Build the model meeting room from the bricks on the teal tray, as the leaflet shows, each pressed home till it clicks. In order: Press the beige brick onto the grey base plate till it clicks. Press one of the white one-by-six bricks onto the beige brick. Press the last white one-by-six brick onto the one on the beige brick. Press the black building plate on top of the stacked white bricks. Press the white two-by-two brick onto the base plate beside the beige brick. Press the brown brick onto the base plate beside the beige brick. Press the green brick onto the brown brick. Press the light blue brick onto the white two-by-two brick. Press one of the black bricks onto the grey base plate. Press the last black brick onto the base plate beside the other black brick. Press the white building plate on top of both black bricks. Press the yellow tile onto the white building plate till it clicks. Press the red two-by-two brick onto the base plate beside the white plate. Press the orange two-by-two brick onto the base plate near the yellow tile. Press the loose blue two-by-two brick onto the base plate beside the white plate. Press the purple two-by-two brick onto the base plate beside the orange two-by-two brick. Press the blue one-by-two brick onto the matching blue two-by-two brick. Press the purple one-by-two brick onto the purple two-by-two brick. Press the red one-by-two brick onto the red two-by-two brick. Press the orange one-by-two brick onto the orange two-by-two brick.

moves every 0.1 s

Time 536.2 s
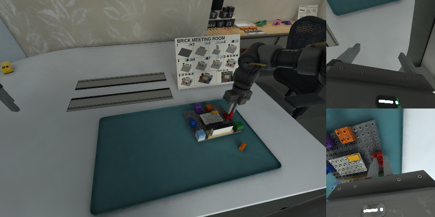C544 R584634381500600500597500526014e610541331 L397571306500600500481500402110e372491250

R500509500
R500506500
R500502500
hold
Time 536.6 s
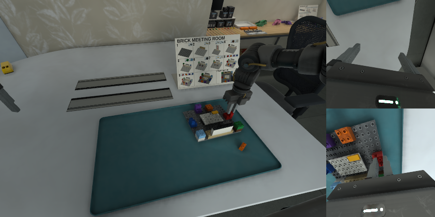C544 R584635380500600500597500526014e610541331 L397572306500600500481500402110e372491249

R500501500
hold
hold
R500501500500500500512
hold
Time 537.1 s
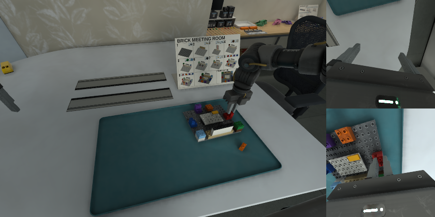C544 R584635380500600500597500526020e610541331 L397572306500600500481500402110e372491249

hold
hold
R500495500
R500485500
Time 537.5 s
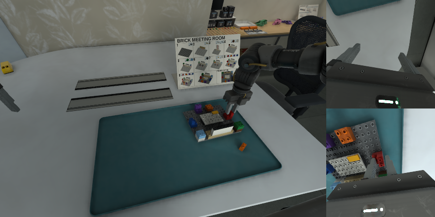C544 R584634380500600500597500526026e610541330 L397572306500600500481500402110e372491249

R500476497500505500500
R500472492500512500500
R501475483500517500508
R501481475500519500500
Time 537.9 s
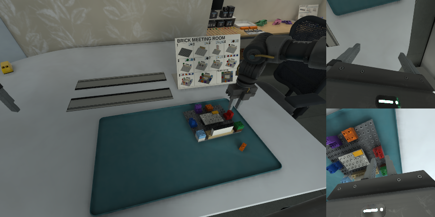C544 R584625377500600500599500513026e614536327 L397572306500600500481500402110e372491249

R502490468500519500500
R502497466499519500500
R503501466499519500500e521502483
R502503466499520500500e517497484
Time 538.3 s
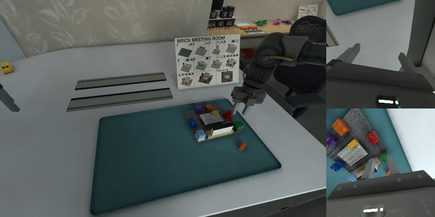C544 R585622364500600500599500486034e623537320 L397571306500600500481500402110e372491249

R501504465500519500500e517496483
R501504465500519500500e516500484
R502504465500519501500e517504483
R502505465499520501500e516507484
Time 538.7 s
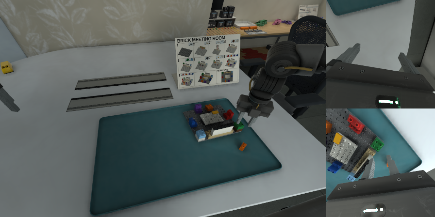C544 R586624350500600501592500460034e630536313 L397571306500600500481500402110e372490249

R502507467499519500500
R502510468499519500500
R501512474500516500500
R501512481500513500500
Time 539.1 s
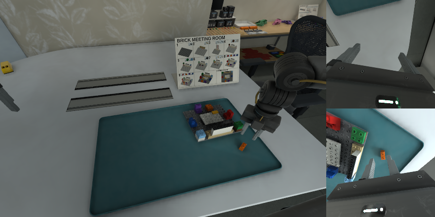C544 R586627338500600500578500438034e635540308 L397571306500600500481500402110e372490249

R500510490499509500500
R500508495499506500500
R500506499
R500503500500501500500
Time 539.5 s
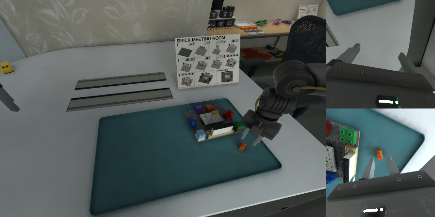C544 R586631335500600500572500431034e636542308 L397571306500600500481500402110e372490249

hold
hold
R499508501
R498517502500501500500
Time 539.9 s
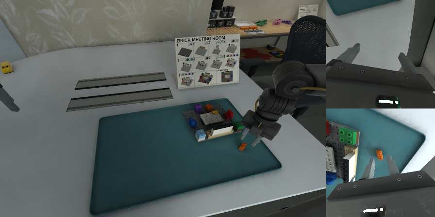C544 R586632335500600500572500430034e636542308 L397571306500600500481500402110e372490249

R498524501
R499523501
R500517501
R500510500
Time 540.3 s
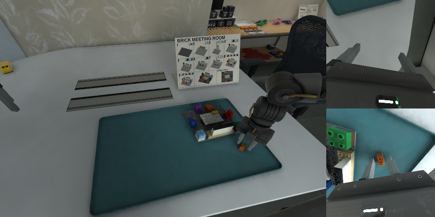C544 R586640335500600499571499430034e634546310 L397571306500600500481500402110e372490249

R500505500
hold
hold
R500499500500500500466
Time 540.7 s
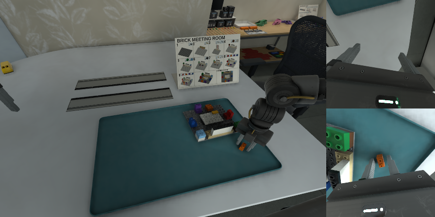C544 R586642336500600500571500430034e634546311 L397571306500600500481500402110e372490249

hold
hold
R500500499
hold
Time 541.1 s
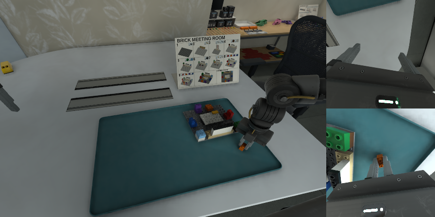C544 R586642336500600500571500430014e634546311 L397571306500600500481500402110e372490249

hold
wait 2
R500489500
R499477501500501500500e503487496
R497462506500505500500e500480497
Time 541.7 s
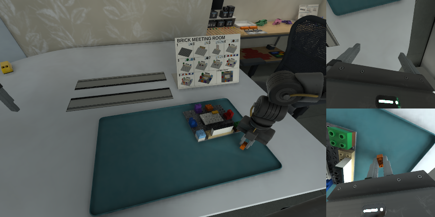C544 R586638336500600500571500429014e635545310 L397571306500600500481500402110e372490249

R494456512500508500500e495476501
R489459525500510500500e487478510
R484470538500510500500e476480521
R481485548499511499500
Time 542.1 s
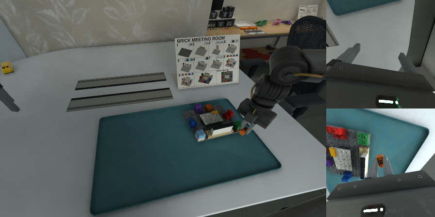C544 R582622345500600500561500421014e630536314 L397571306500600500481500402110e372491249

R479495553500511500500
R478500554500511500500
R478500553501510500500
R478500553501510500500
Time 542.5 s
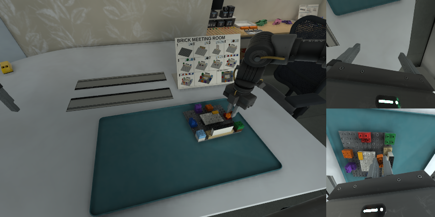C544 R573621366500600499549499413014e615533326 L397571306500600500481500402110e372490249

R479501552501510500500e454498527
R479503553501511500500
R479506552501511499500
R482517544501510499500
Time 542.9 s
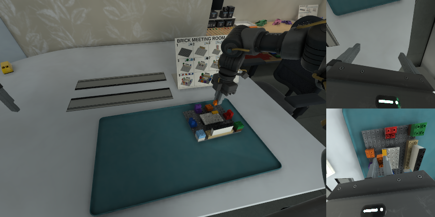C544 R565622387500600499535499407014e594535337 L397571306500600500481500402110e372491249

R487526534501509500500
R494529519501506500500
R499524508501503500500
R502517501
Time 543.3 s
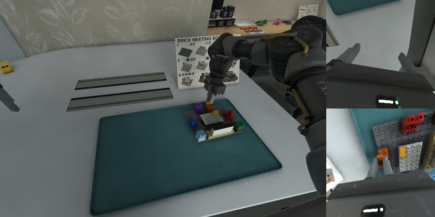C544 R561632396500600499527499404014e583543342 L397572306500600500481500402110e372490248

R502510500501501500500
R500505499
hold
hold
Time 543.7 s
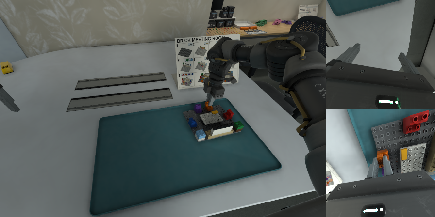C544 R561634396500600500526500403014e583545342 L397571306500600500481500402110e372491249

hold
hold
R502499500
R503497500
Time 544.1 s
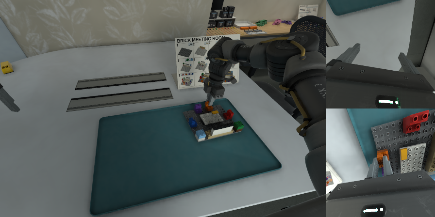C544 R561634396500600500526500403014e583545342 L397571306500600500481500402110e372491249

R503498500
R501500499
R500503499
R500504500
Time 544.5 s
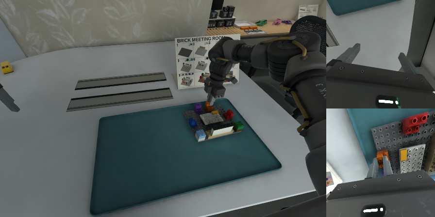C544 R562634396500600500526500403014e583544342 L397571306500600500481500402110e372491249

R500506500
R500508500
R500511500
R500513500
